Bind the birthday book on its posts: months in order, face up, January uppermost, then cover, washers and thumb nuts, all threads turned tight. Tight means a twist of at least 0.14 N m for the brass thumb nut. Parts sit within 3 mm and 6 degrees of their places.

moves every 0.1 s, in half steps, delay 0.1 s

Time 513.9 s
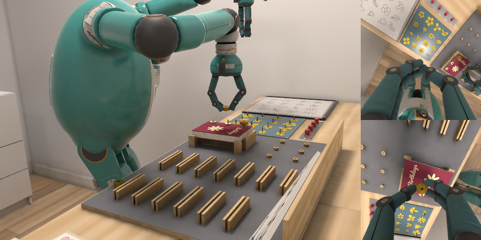C515 R531555504499600500401499513016t500483645i512515646m488516646e488503443 L556505572500600500502500400000t500505644i512496647m488496647e523467636

R502500541500420500500
R502502537502432499500
R500510524500452500500
R501516511500474500500
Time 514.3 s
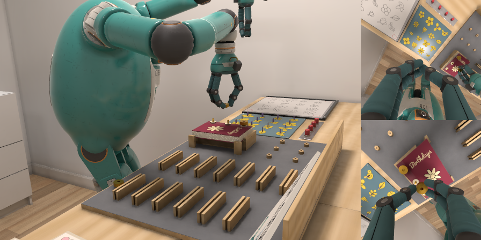C515 R531555513500600500411500454016t500483645i512515646m488516646e495507449 L556505572500600500502500400000t500505644i512496647m488496647e523467636

R500512504
hold
R500500500500500500500
hold
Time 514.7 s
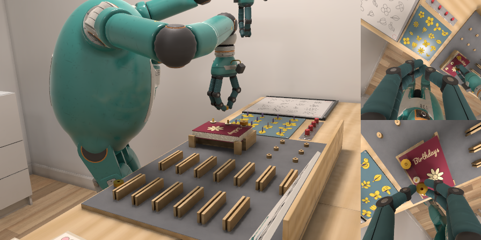C515 R531557515500600500417500444016t500483645i512515646m488516646e496508450 L556505572500600500502500400000t500505644i512496647m488496647e523467636

hold
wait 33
R508512507497500499500
R513524514496500497500
R513530514496500497500
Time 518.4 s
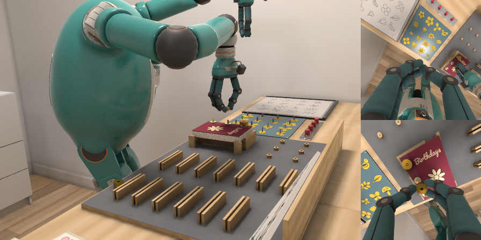C515 R532559516500600499417500444016t500483645i512515646m488516646e497509451 L556505572500600500502500400000t500505644i512496647m488496647e523467636

R509530509
R504526505499500498500
R500522500
R498518501
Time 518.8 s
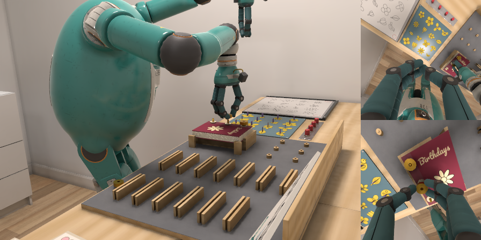C515 R534565518502600497417500444016t500483645i512515646m488516646e499513453 L556505572500600500502500400000t500505644i512496647m488496647e523467636

R500514500
R500508500
hold
hold
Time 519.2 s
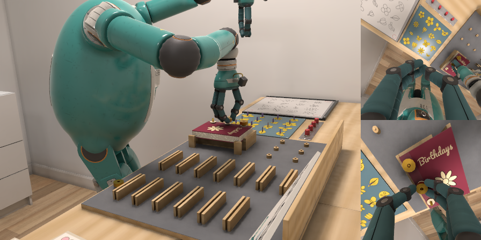C515 R534568518502600498417500444015t500483645i512515646m488516646e498514453 L556505572500600500502500400000t500505644i512496647m488496647e523467636

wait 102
Rt500507498i500493497
hold
hold
hold
hold
hold
hold
hold
hold
hold
hold
hold
hold
hold
hold
hold
hold
hold
hold
hold
hold
hold
hold
hold
R502500499500546500500t500509497i500492497m500493498
R502500499500594500500t500511496i500491497m500492498
R502500499500610500500i500490496m500491497
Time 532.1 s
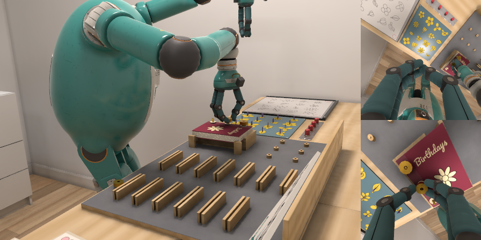C515 R534568517501600497406500465015t500483645i512515646m488516646e498515453 L556505572500600500502500400000t500505644i512496647m488496647e523467636

R504500498497612499500
R504500498497612499500
R501500497499612498500e501498497
R501500497499612498500e499486494
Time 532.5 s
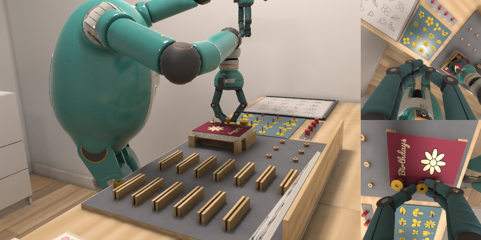C515 R534568517498600497412500547015t500484645i512515646m488516646e499518455 L556505572500600500502500400000t500505644i512496647m488496647e523467636

R503500496500612500500
R503500496500612500500
R501502497499612498500
R501500497499612498500
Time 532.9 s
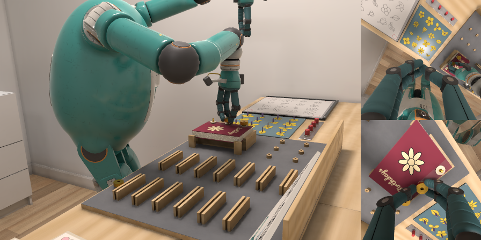C515 R534568517496600499477500597015t500484645i512515646m488516646e498518454 L556505572500600500502500400000t500505644i512496647m488496647e523467636

R501500497499612498500
R500500496499612498500e493502495
R500500496500612500500e495488489
R500500496500612500500
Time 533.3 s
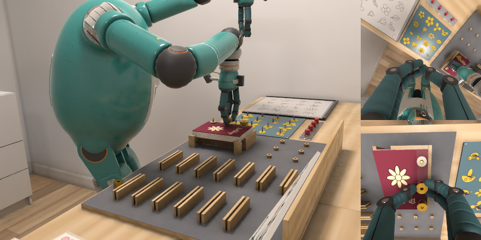C515 R533568517497600502557500582015t500484645i512515646m488516646e496520453 L556505572500600500502500400000t500505644i512496647m488496647e523467636

R501500497497612499500
R499500498497614499500
R499502498499612498500
R499502498499612498500e494502496
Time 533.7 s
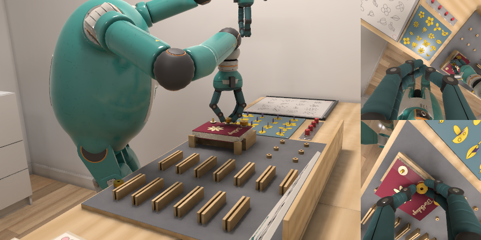C515 R533568517499600504599501511015t500483645i512515646m488515646e495522453 L556505572500600500502500400000t500505644i512496647m488496647e523467636

R499500498500612500500e499490494
R499500498500612500500
R500500500500612500500e499506503
R500500500497612499500e503492501
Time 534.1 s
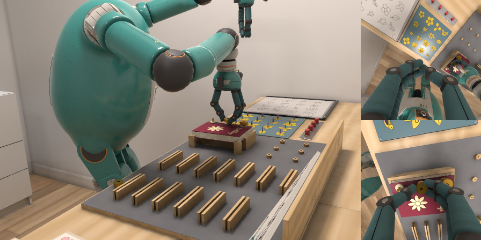C515 R533568517502600503574501433015t500483645i512515646m488515646e494522452 L557506572500600500502500400000t500505644i512496647m488496647e524467636

R500500500497612499500
R500500500500612500500
R501502502500604500500
R498500501500564500500
